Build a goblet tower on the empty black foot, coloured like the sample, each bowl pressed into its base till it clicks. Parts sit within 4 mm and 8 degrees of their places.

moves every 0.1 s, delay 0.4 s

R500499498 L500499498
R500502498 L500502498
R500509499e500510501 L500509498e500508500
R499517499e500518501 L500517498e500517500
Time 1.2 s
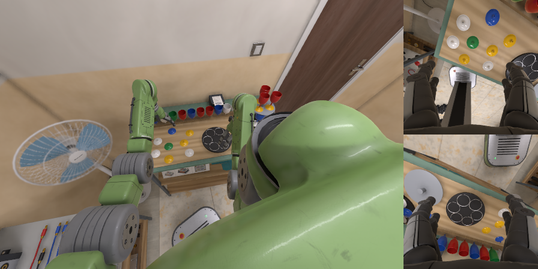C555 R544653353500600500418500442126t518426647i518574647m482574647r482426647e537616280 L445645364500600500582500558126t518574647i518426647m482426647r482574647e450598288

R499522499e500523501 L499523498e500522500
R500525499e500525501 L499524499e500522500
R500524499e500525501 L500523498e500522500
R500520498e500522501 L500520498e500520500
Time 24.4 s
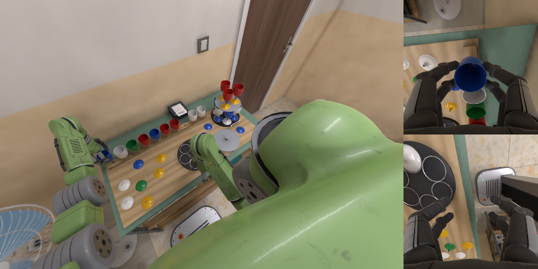C555 R504662311500600500547500412073t518456647i518544647m482544647r482456647e550621253 L369663331499600500453499588042t519529646i518471646m482470646r482529646e416607268

L532497459
L529497462
L525497467
L517500478
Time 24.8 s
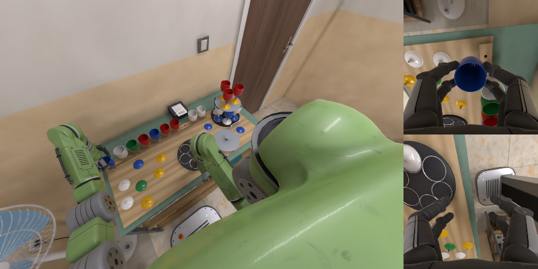C555 R504662311500600500547500412073t518456647i518544647m482544647r482456647e550621253 L378662320499600501453499588042t519529646i518471646m482470646r482529646e423616258

L509502489
L503503496
L501504499499500499500
hold
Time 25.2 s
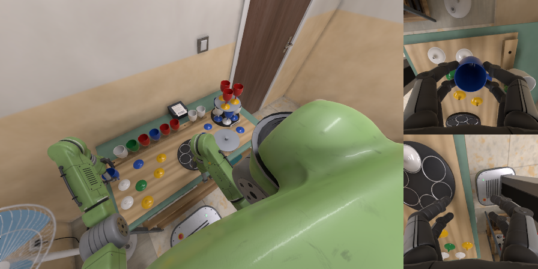C555 R503662311500600500547500412073t518456647i518544647m482544647r482456647e550621254 L391661303499600501453498588042t519529646i518471646m482470646r482529646e435623242

hold
hold
L501502498
L501505499
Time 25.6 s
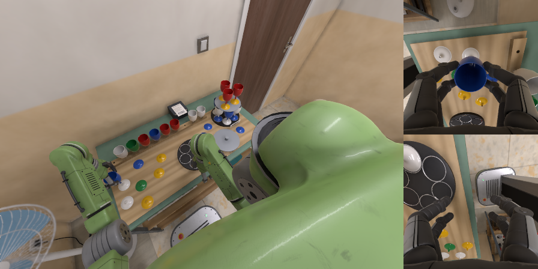C555 R503662311500600500547500412073t518456647i518544647m482544647r482456647e550621254 L392662301500600500453500588042t519529646i518471646m482470646r482529646e436623242

L500505499
L500504499
L500504499
L501505500
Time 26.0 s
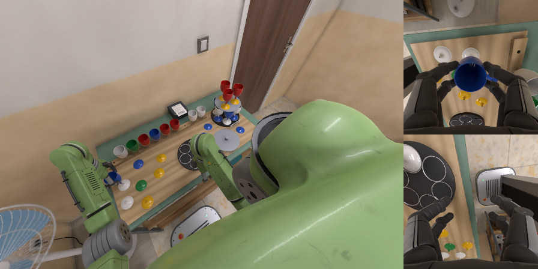C555 R503662311500600500547500412073t518456647i518544647m482544647r482456647e550621254 L393663301500600500453500588042t519529646i518471646m482470646r482529646e436623241

L501503499
L501501499
hold
hold
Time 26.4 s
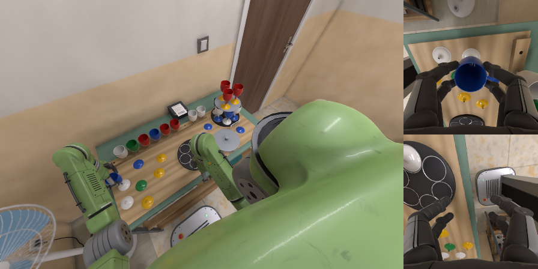C555 R503662311500600500547500412073t518456647i518544647m482544647r482456647e550621254 L392665301500600500453500588042t519529646i518471646m482470646r482529646e436625241

L500505499
L500510499
L501514498
L501518498
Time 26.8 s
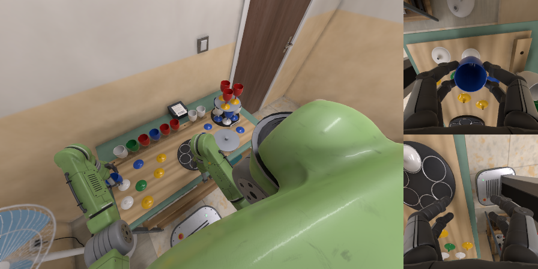C555 R503662311500600500547500412073t518456647i518544647m482544647r482456647e550621254 L392666301500600500453500588042t519529646i518471646m482470646r482529646e436625241

L500517498
L500516498
hold
hold
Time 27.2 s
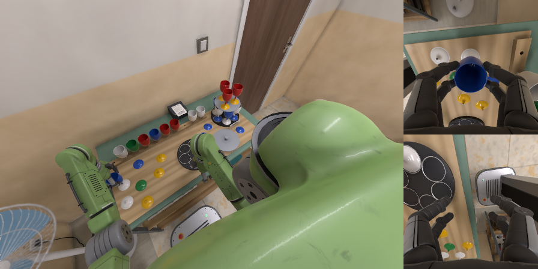C555 R503662312500600500547500412073t518456647i518544647m482544647r482456647e549621254 L391667302499600501453499588041t519529646i518472646m482471645r482529646e435626242

L500507498
L501498498
L503491499
L507483502
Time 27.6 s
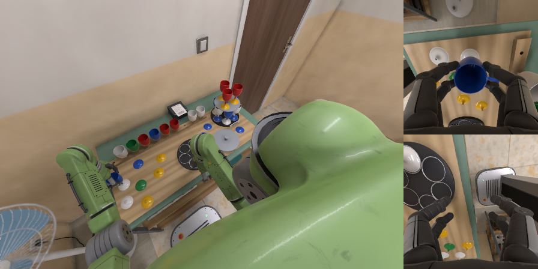C555 R503662312500600500547500412073t518456647i518544647m482544647r482456647e549621255 L391667302499600501453499588041t519528645i518471645m482471645r482528645e434626242

L517473508
L526468513
L528472517
L525480517500500500500
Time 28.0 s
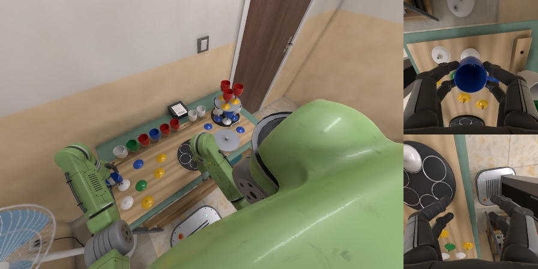C555 R504662311500600500547500412073t518456647i518544647m482544647r482456647e550621253 L393665301500600500453500588041t519528646i518471646m482471645r482529646e436625241

L517489512
L509494505
L504498500
hold
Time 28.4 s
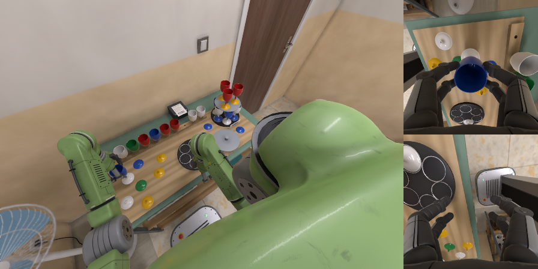C555 R503662311500600500547500412073t518456647i518544647m482544647r482456647e550621254 L403653308499600500453500588041t519529646i518471646m482471645r482529646e438618244

hold
hold
hold
L500499500
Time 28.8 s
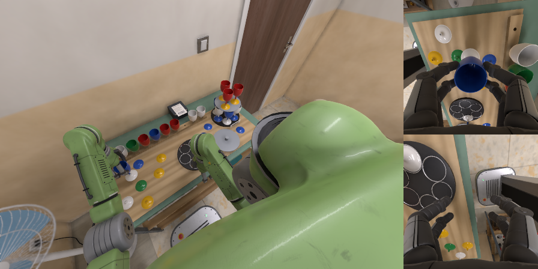C555 R504662311500600500547500412073t518456647i518544647m482544647r482456647e550621254 L407651310500600500453500588041t519529646i518471646m482471645r482529646e440616246

B500497500
B500488500
B500475500
B501463500
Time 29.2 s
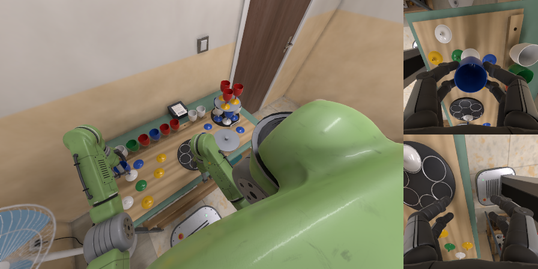C555 R503662311500600500547500412073t518456647i518544647m482544647r482456647e550621254 L407651310500600500453500588041t519529646i518471646m482471645r482529646e439616246

B501453500
B501447500
B500446500
B500448501
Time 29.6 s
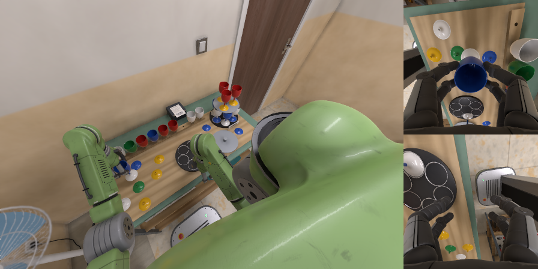C555 R505662312501600500547500412073t518456647i518544647m482544647r482456647e551621254 L408651311500600500453500588041t519529646i518471646m482471645r482529646e440616247

B501453501
B501461500
B500472500
B500484500
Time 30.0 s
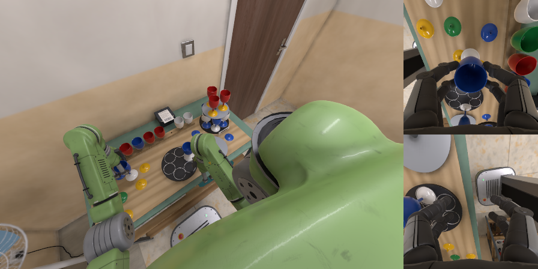C555 R503662311500600499547500412073t518456647i518544647m482544647r482456647e549621252 L406651310499600500453500588041t519529646i518471646m482471645r482529646e438616245

hold
hold
hold
hold
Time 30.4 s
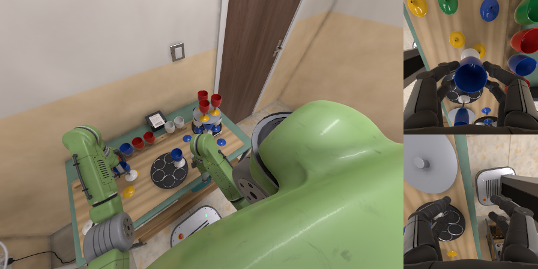C555 R502662311500600499547500412073t518456647i518544647m482544647r482456647e548621252 L406651310499600500453500588041t519529646i518471646m482471645r482529646e437616244

hold
hold
hold
hold
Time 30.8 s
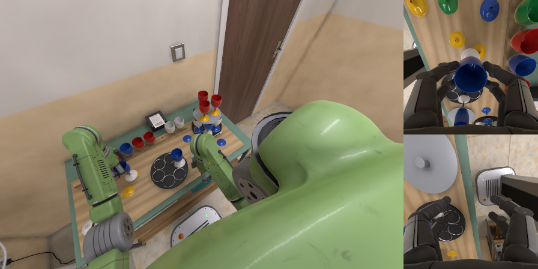C555 R504662312500600500547500412073t518456647i518544647m482544647r482456647e551621254 L407651311500600500453500588041t519529646i518471646m482471645r482529646e440616247

hold
hold
hold
hold
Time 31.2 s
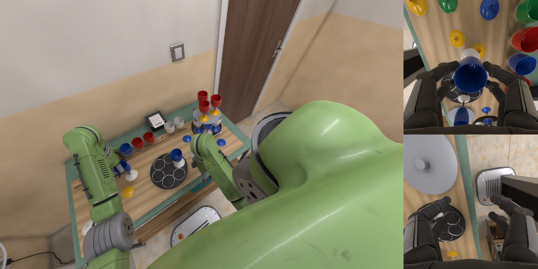C555 R503662311500600500547500412073t518456647i518544647m482544647r482456647e549621253 L407651310499600500453500588041t519529646i518471646m482471645r482529646e439616246

hold
L505500502
L510501506
L522504514e507499507
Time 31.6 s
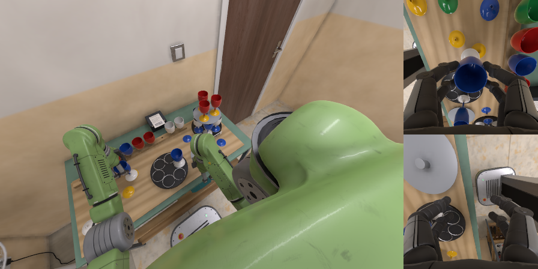C555 R504662311500600500547500412073t518456647i518544647m482544647r482456647e550621254 L407651310500600500453500588041t519529646i518471646m482471645r482529646e439616246

L533507521e510497509
L541509526e512496512
L544509528e513498515
L542509527e512500516
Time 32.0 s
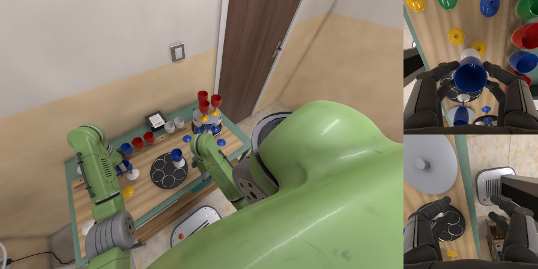C555 R504662311500600500547500412073t518456647i518544647m482544647r482456647e550621254 L412652314500600500453500588041t519529646i518471646m482471645r482529646e441616248

L537508524
L526506516501500499500
L514505508
L505504502
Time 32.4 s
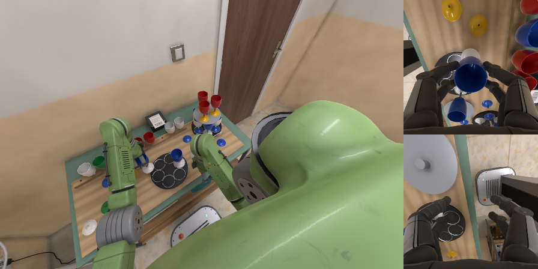C555 R503663311500600500547500412073t518456647i518544647m482544647r482456647e550621254 L427656324499600499453500588041t519529646i518471646m482471645r482529646e445615252

L501502499
L499501498
hold
hold
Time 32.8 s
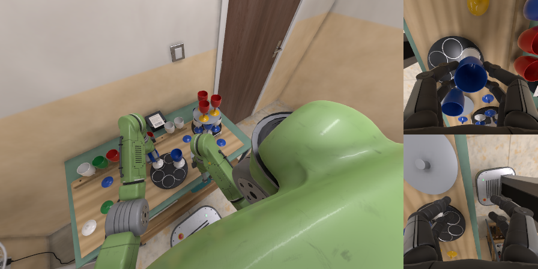C555 R503662311500600500547500412073t518456647i518544647m482544647r482456647e550621253 L437659331500600500453500588041t519529646i518471646m482471645r482529646e448616257

hold
hold
hold
hold
hold
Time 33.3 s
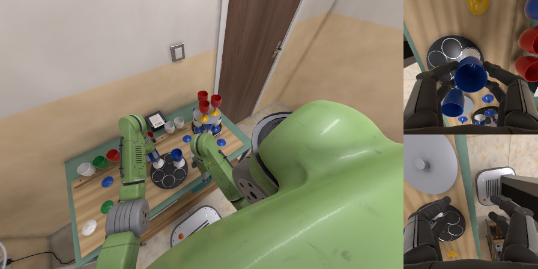C555 R503662311500600500547500412073t518456647i518544647m482544647r482456647e550621253 L437659331500600500453500588041t519529646i518471646m482471645r482529646e448616257

L500505499
L501510500
L501509500
L501506499
L500505499
L500505499
L500504499
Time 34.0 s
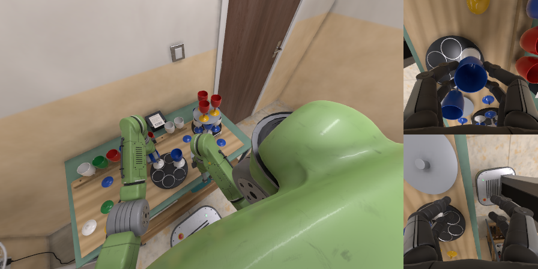C555 R503662311500600500547500412073t518456647i518544647m482544647r482456647e550621254 L437662331500600500453500588041t519529646i518471646m482471645r482529646e448617257

hold
hold
hold
L499502499t500494499i500510498m500510498r500490498
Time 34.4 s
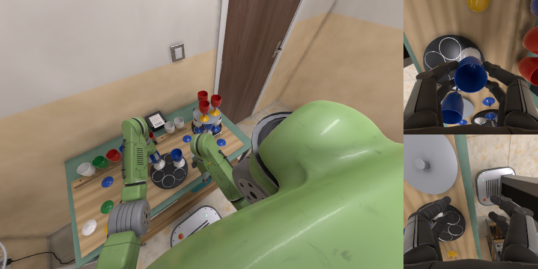C555 R503662311500600500547500412073t518456647i518544647m482544647r482456647e550621254 L437664331500600500453500588041t519528646i518471646m482471645r482529646e448618257

L499501498t500501500i500501500m500501500r500499500
Li500499500m500499500r500501500
L500501499t500501500i500499500m500499500r500501500
Lt500502500i500499500m500499500r500502500
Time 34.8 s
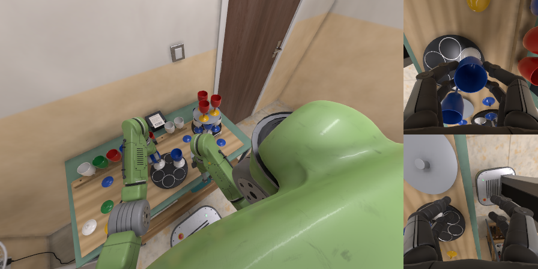C555 R503662312500600500547500412073t518456647i518544647m482544647r482456647e550621254 L437664332500600500453500588041t519528646i518471646m482471645r482529646e448618257

L500499499t500502500i500498500m500498500r500502500
R497499503 L500492499t500509500i500491500m500491500r500509500
R494499509 L500482498t499514500i500486500m500486500r500514500
R486499520 L499472493t499511500i500488500m500489500
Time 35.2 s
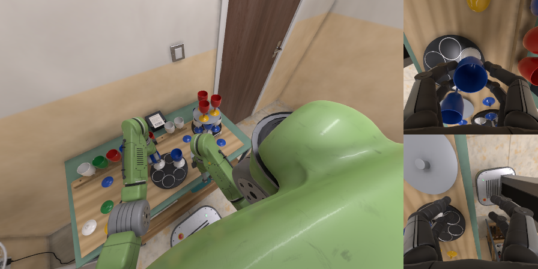C555 R503662311500600500547500412073t518456647i518544647m482544647r482456647e550621254 L437664331500600500453500588047t519531646i518468646m482468646r482531646e448618257

R478499532 L498470484i500494500m500495500r500506500
R474499540 L496483470
R472499543 L494498457t500500501m500500501
R472498545 L493506449
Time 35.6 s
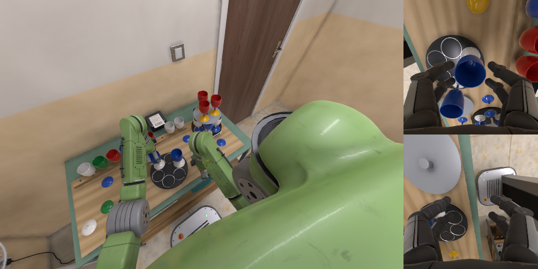C555 R500662316500600500547500412073t518456647i518544647m482544647r482456647e546621258 L437657330500600500453500588070t519543646i518457646m482457646r482543646e448615256

R472498545 L493508446
R472498545e471493541 L493509445
R472498545e472491540 L494509446
R472499545 L494509446
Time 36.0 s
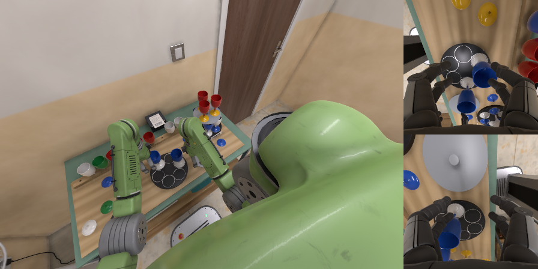C555 R488662335500600499547499412073t518456647i518544647m482544647r482456647e532622276 L435654314500600501453499588073t518544647i518456646m482455646r482544646e450616241

R472500545 L493509446
R471499545e485497522 L493509445e517492452
R470499544 L494509445
R468498543 L495507448
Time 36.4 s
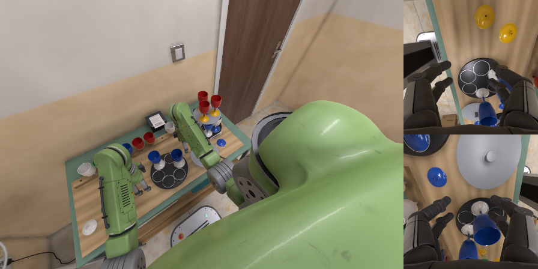C555 R476662355501600499548498412073t518456647i518544647m482544647r482456647e519618295 L432658291500600501453499588073t518544647i518456646m482455647r482544646e453620220

R467498541 L495507454
R467499537 L497505468
R469499533 L499503482
R478501522 L500501492
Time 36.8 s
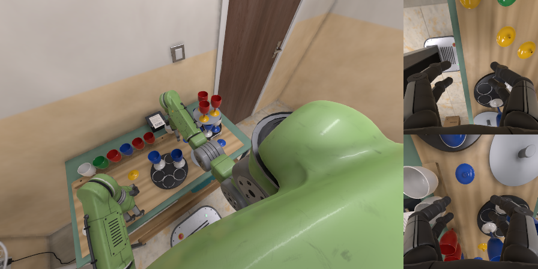C555 R464663372501600499548498412073t518456647i518544647m482544647r482456647e510615308 L430661270500600501453499588073t518544647i518456646m482455647r482544646e459618204

R489502511e494493507 L500500497e499513502
R496503503 L501500498
R499502500
R500500499
